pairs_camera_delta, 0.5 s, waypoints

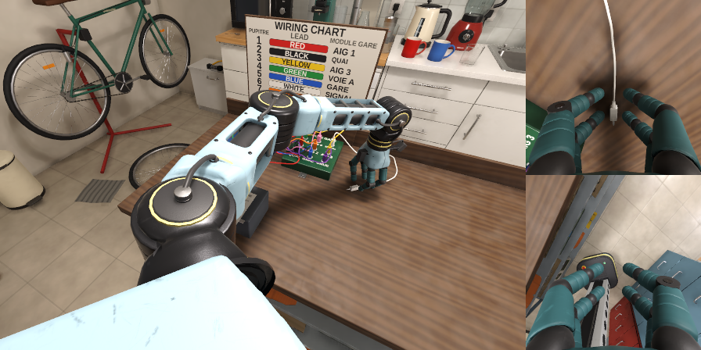R 429 387 84, 0 72 69, 18 68 -71, 25, tips 19 -20 131, 19 20 131, -19 20 131, -19 -20 131. L 300 18 713, 1 72 69, 26 66 -70, 24, tips 19 20 131, 19 -20 131, -19 -20 131, -19 21 131. Base. Head 66 44. Camera 534, 0 -72 -69

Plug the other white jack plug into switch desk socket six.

R: position x=+0 y=+0 z=+0 grip=-1 thumb thumb_x=+0 thumb_y=+0 thumb_z=+0 index index_x=+0 index_y=+1 index_z=+0 middle middle_x=+0 middle_y=+0 middle_z=+0 ring ring_x=+0 ring_y=+0 ring_z=+0 | L: position x=+0 y=+10 z=+10 rotation rx=+0.1 ry=+0.0 rz=-0.1 grip=-17 thumb thumb_x=+0 thumb_y=-9 thumb_z=+0 index index_x=+0 index_y=+9 index_z=+0 middle middle_x=+0 middle_y=+11 middle_z=+0 ring ring_x=+0 ring_y=-9 ring_z=+0 | base forward=+0 left=+0 turn_left=+0.0 | head pan=-0.1 tilt=+0.0
